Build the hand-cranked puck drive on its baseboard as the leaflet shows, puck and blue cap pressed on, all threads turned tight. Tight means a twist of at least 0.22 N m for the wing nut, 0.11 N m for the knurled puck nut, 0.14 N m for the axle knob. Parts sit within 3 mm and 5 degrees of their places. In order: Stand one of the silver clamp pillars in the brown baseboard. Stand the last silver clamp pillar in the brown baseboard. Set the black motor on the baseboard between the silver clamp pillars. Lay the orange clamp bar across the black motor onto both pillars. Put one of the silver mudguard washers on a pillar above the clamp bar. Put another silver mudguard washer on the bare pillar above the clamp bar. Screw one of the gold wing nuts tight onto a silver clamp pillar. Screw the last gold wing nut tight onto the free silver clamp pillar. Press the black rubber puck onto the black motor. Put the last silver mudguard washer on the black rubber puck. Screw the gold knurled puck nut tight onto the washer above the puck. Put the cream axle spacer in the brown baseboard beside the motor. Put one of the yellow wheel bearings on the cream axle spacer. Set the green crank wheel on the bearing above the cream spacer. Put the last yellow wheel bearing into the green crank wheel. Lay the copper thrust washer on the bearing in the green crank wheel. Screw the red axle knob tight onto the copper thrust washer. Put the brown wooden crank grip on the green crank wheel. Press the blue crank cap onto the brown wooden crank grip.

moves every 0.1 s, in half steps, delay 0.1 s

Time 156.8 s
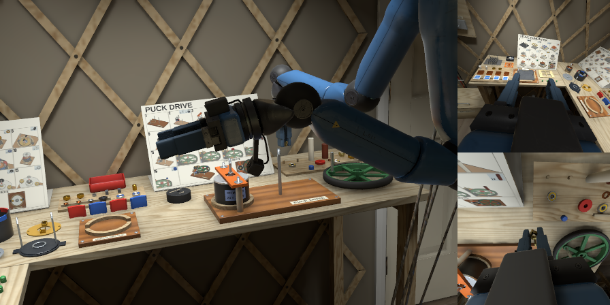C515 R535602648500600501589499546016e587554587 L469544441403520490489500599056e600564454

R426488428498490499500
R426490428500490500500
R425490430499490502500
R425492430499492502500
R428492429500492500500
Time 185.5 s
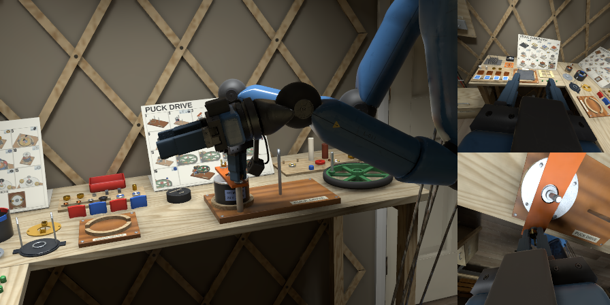C515 R499602565500600499580500559016e578557558 L470544440403520490489500599056e600564454

R502502501500604500500
R502502501500604500500
R502502501500604500500
R502502501500604500500
R502502501500596500500
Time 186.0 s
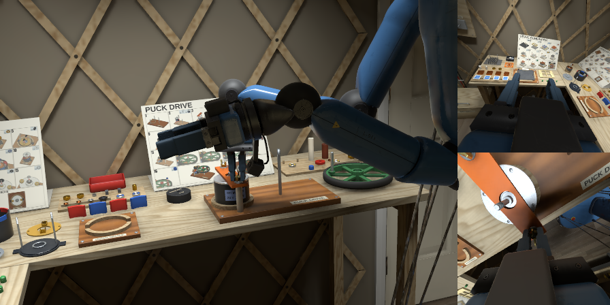C515 R499602565500600499594500466016e578557558 L469544440403520490489500599056e600564454

R502502501500560500500
R502502501500522500500
hold
hold
R503502500500500500514
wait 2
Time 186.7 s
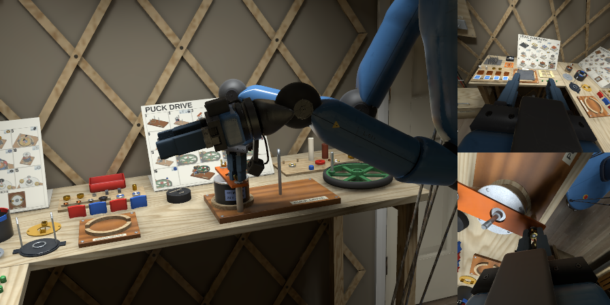C515 R499602565499600500582500443016e578557558 L469544440403520490489500599056e600564454

hold
R502502501
hold
R500496500
R500488500
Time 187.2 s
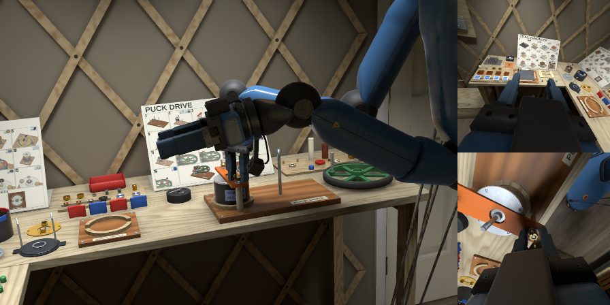C515 R500602565500600500582500443030e578557558 L470544441403520490489500599056e600564454

R496484502
R492488504
R486494495501494498500
R475496477501482498500
R465498473500472500500
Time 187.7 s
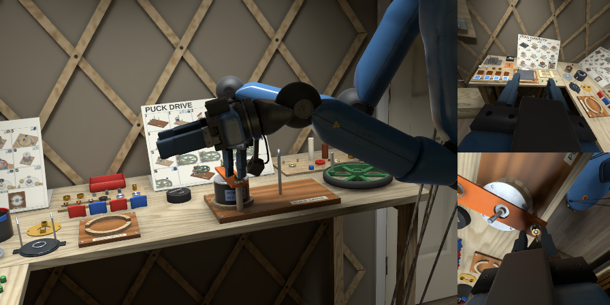C515 R496600563500600500585500448030e574555558 L470544441403520490489500599056e600564454

R463500486500470500500
R473500508500470500500
R482498532499470502500
R496498547499470502500
R510500551499470502500
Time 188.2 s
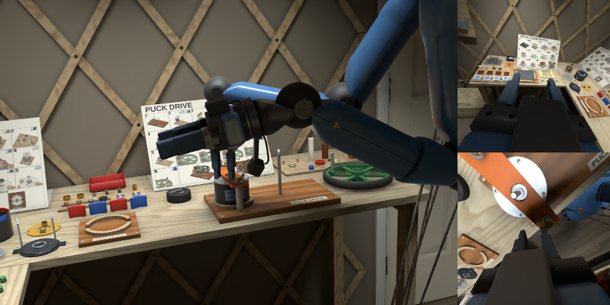C515 R490600565500600499596499471030e569552558 L470544440403520490489500599056e600564454

R523500543502470501500
R531500522502470501500
R533500494500470500500
R530500468501470498500
R521500449501470498500
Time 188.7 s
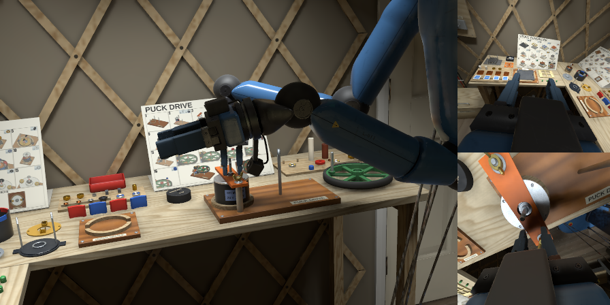C515 R497600569500600500600500503029e575555560 L469544441403520490489500599056e600564454

R513500440500470500500
R500500441498470499500
R485498452498470499500
R473498476500470500500
R466500503500470500500
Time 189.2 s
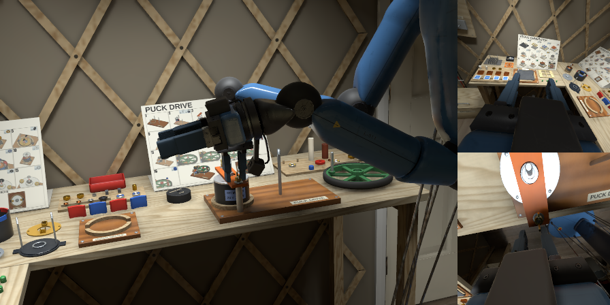C515 R496600557500600500595500531030e574555556 L470544440403520490489500599056e600564454

R465498525499470502500
R471498541499470502500
R481498548500470500500
R499500543500470500500
R518500527500472500500
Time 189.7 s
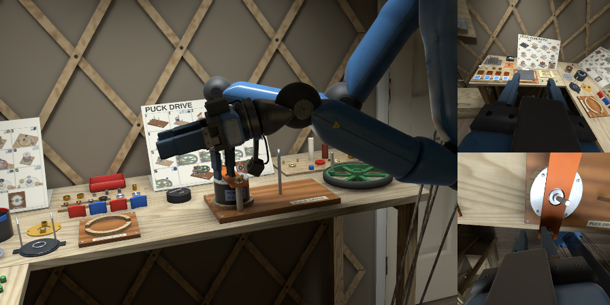C515 R490599565501600500584500555029e569552558 L469544440403520490489500599056e600564454

R537500507500472500500
R548500488502470501500
R552500468500470500500
R546500456500470497500
R531500453501470498500
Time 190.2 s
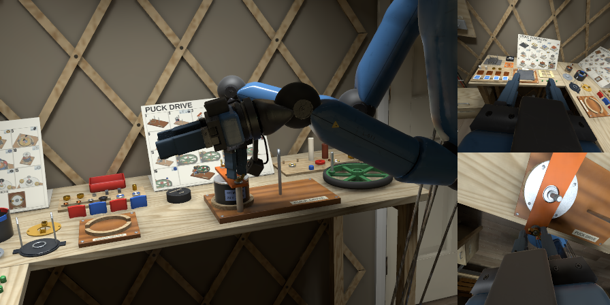C515 R501600562500600500563500578030e579557557 L469544441403520490490500599056e600564454

R508500461500470500500
R484500471498470499500
R465500487498470499500
R452500502500470500500
R453498518500470500500
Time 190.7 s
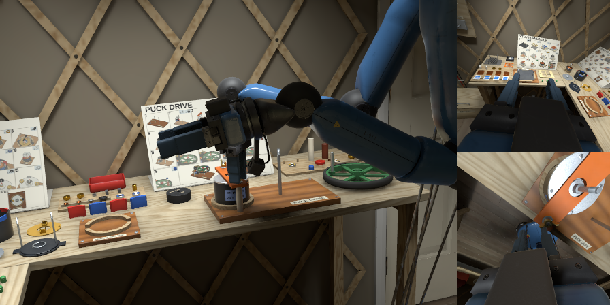C515 R497600557501600500538500593030e575555555 L470544441403520490489500599056e600564454

R460498528499470502500
R482500532499470502500
R510500531502470501500
R534500524502470501500
R554500517500472500500
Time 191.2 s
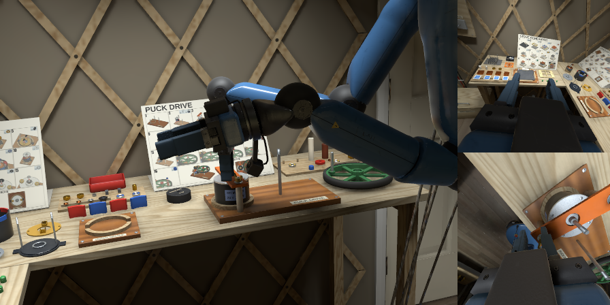C515 R493600563500600500512500599029e571553558 L469545440403520490489500599056e600564454

R561500504500472500500
R561500490501470498500
R542498478500470500500
R521500471500470500500
R493500468501470498500
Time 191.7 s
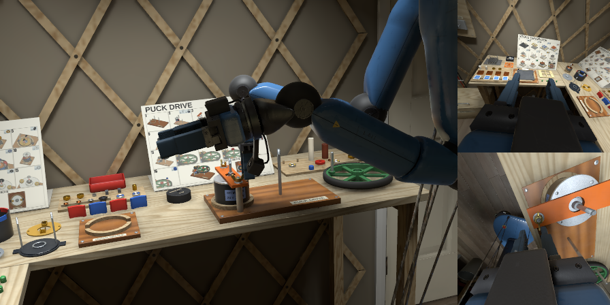C515 R507599561500600500481500598030e585560556 L470544441403520490490500599056e600564454

R470500469501470498500
R456500476498470499500
R450500487497470500500
R458498504499470502500
R475498521500470500500
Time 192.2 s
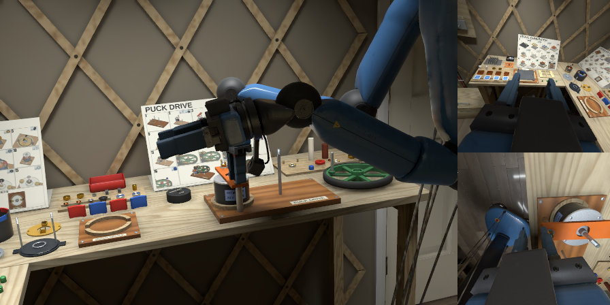C515 R497600556501600500454500589029e575555555 L469544440403520490489500599056e600564454

R497500535500470500500
R520498544500470503500
R539500545500478503500
R552500537
R532500518501498498500
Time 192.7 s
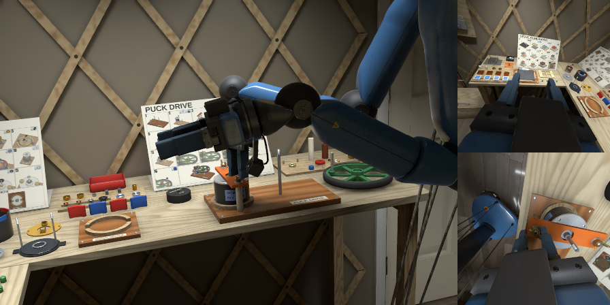C515 R503600566500600500436500577030e581558558 L469544440403520490490500599056e600564454

R485500497
R465502487
R477506491
R492510497
R500514500
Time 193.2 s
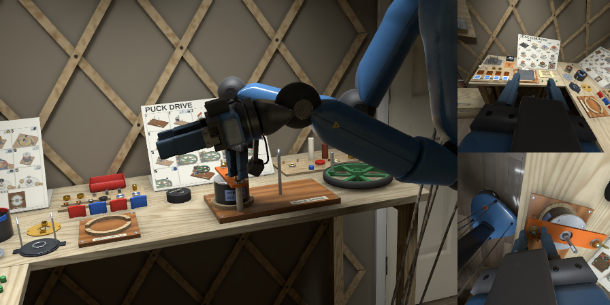C515 R499601565501600500436500577030e577556558 L469545440403520490489500599056e600564454

R504512501
hold
R500502500
hold
hold
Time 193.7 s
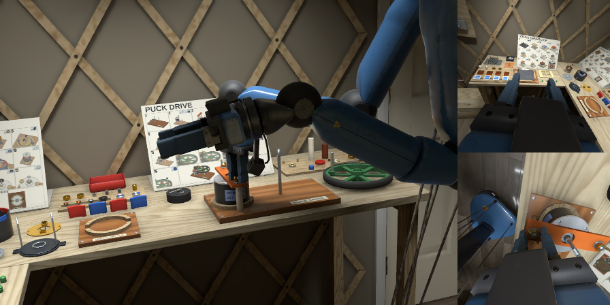C515 R499603565500600500436500577030e578557558 L470544441403520490489500599056e600564454

hold
R502498501500500500470
hold
hold
hold
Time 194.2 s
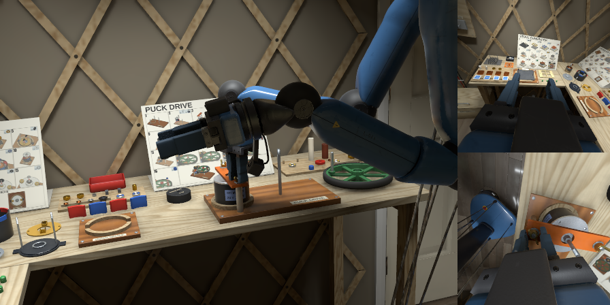C515 R500603565501600500436500577015e578557558 L470544441403520490489500599056e600564454

hold
hold
R500500500500506500500
R498500499500536500500
R498500499500568500500
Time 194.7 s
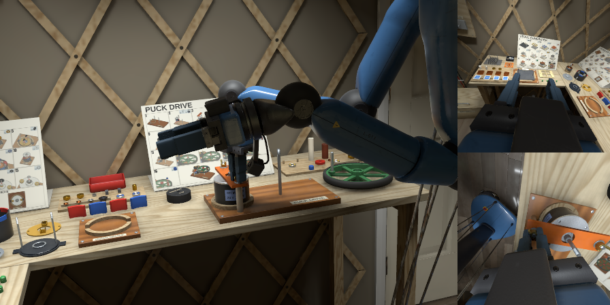C515 R500603565501600500445500584015e578557558 L470544441403520490489500599056e600564454

R498500499500582500500
R500500500500584500500
R500500500500584500500
R499500502500580500500
R499500502500566500500
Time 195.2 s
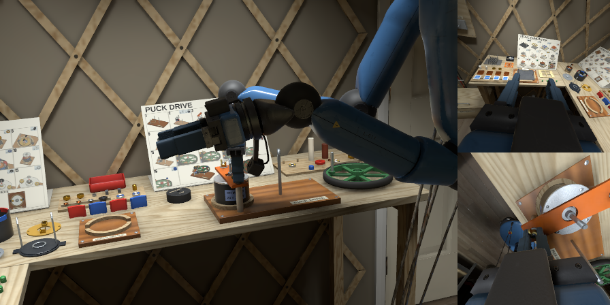C515 R500603565501600500520500598015e578557558 L470544440403520490489500599056e600564454

R499500502500552500500
R499500502500544500500
R499500502500542500500
R499500502500542500500
R499500502500542500500
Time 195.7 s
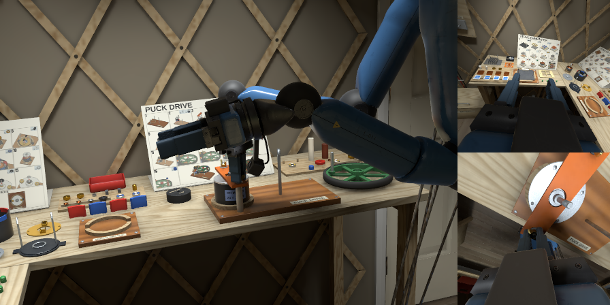C515 R500603565501600500560500580015e578557558 L470544440403520490489500599056e600564454

R499500502500542500500
R499500502500542500500
R499500502502544501500
R499500502502544501500
R499500502500544500500
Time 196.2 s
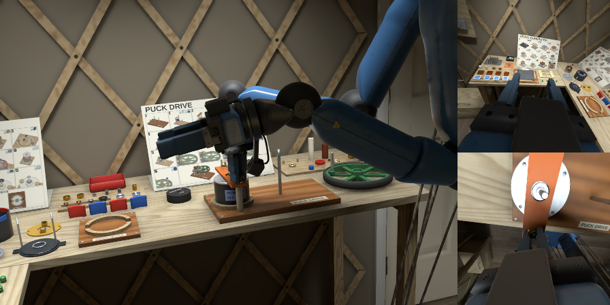C515 R499603565500600500586500550015e578557558 L470544440403520490489500599056e600564454

R500500503500542500500
R500500503500532500500
R500500503501522498500
R500500503501518498500
R500500503500518500500
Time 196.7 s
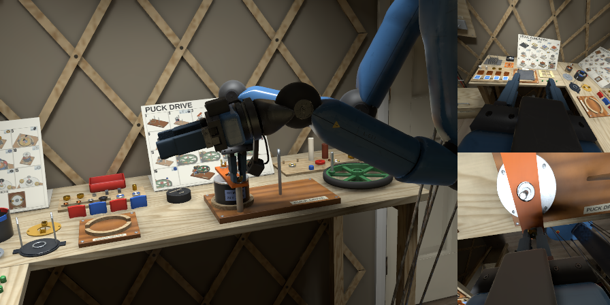C515 R499603565500600499596500528015e578557558 L470544440403520490489500599056e600564454

R500500500500500500500
hold
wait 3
R500500500500498500515
hold
hold
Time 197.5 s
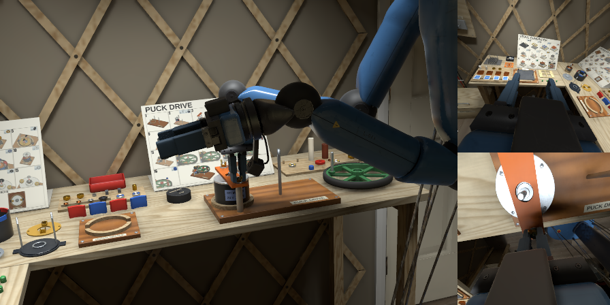C515 R499603565500600499596500527015e578557558 L470544441403520490489500599056e600564454

hold
hold
hold
R502486501500500500540
R502470501500500500540
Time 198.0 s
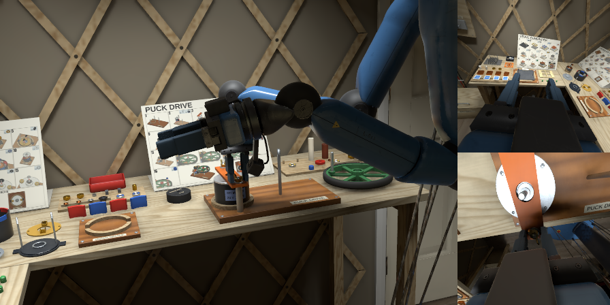C515 R499602565500600499596500528044e578557558 L469544440403520490489500599056e600564454

R500458500500500500540
R500454500500500500534
R500460500
R500470500501500498500
R500484500
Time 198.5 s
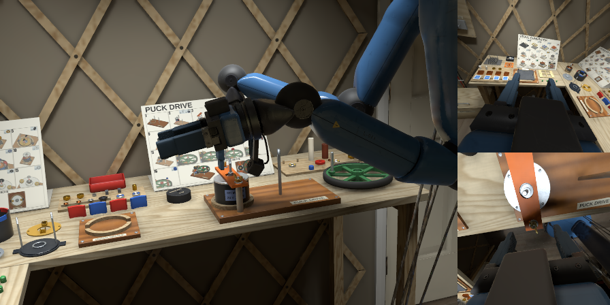C515 R499591565500600500596500528092e576556558 L470544440403520490489500599056e600564454

hold
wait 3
B502501500
B506504500
B512509500
B519513500
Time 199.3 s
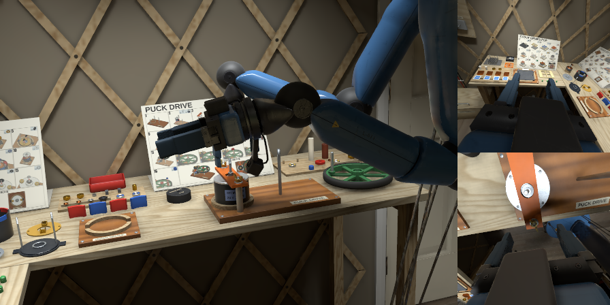C515 R499590565500600500596500528092e574555558 L469544440403520490489500599056e598564454

B524517500
B529520500
B532523500
B534524500
B535524500
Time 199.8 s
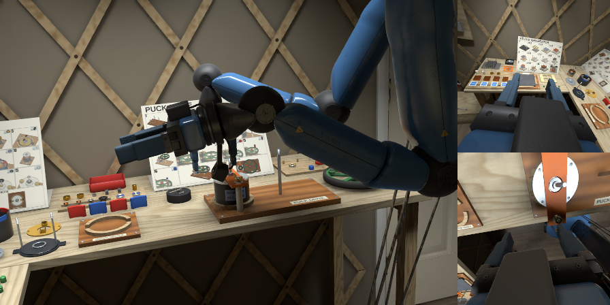C515 R482591560500600500596500528092e558555553 L452544435403520490489500599056e582564449

B534524500
B532523500
B530521500
B526518500
B521515500
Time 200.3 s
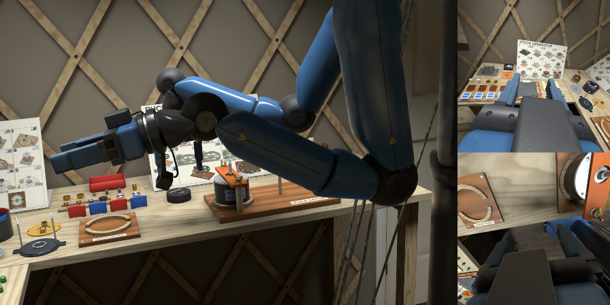C515 R458591553501600500596500528092e533555546 L428545428403520490489500599056e557564442

B516511500
B510506501
hold
hold
hold
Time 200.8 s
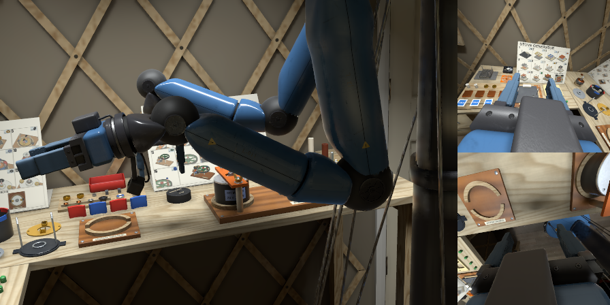C515 R451591551501600500596499528092e527555545 L421545426403520489489500599056e552564441

hold
hold
hold
R497508518500496500500 B500500500
R500516542500490500500
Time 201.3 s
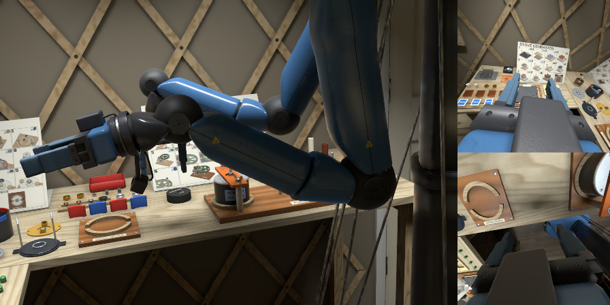C515 R451591551500600500596500528092e528555545 L422545426403520489489500599056e552564441

R504526567500484500500
R504534584500480500500
R500540593500478500500
R498540596500476500500
R498540596502476501500
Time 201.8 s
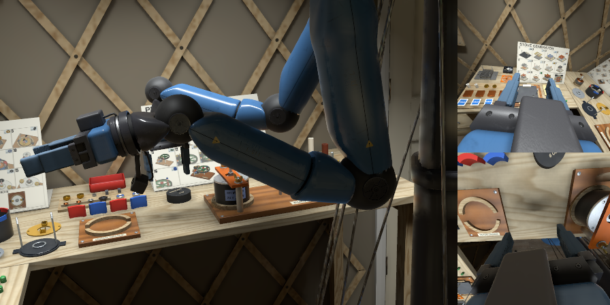C515 R452600573501600499589500545092e527554554 L422544427403520490489500599056e552564441

R498540596502476501500
R499542595502476501500
R500544593502476501500
R501546589500478500500
R501546579500482500500
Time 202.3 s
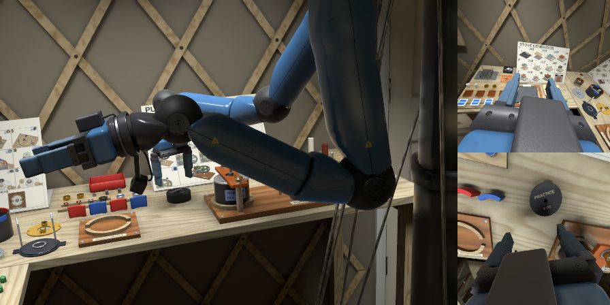C515 R452612599501600500577500564092e522548565 L422544427403520490489500599056e552564441

R499538553502488501500
R499528526502494501500
R500518510502496501500
R499508504
hold
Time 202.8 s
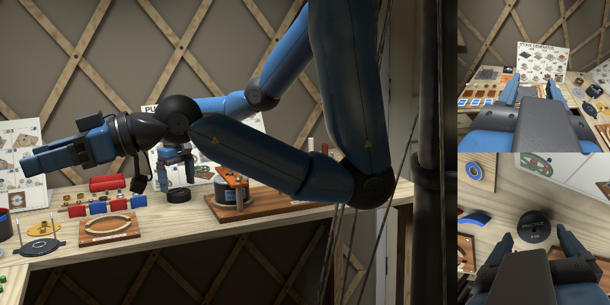C515 R452621609500600500571500571092e519544570 L422544427403520489489500599056e552564441

R500500500
hold
hold
hold
R501504498
